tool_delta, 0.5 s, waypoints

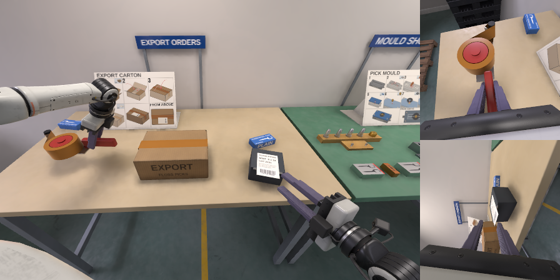R 226 412 315, -38 18 91, -6 97 -22, 40. L -469 422 521, -52 86 3, 4 -1 100, 22. Base. Head 25 38. Camera 1371, 0 61 79, 100 0 0

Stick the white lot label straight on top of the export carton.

R500500501500500499500 L492487565515502475479 B500500500 E499500
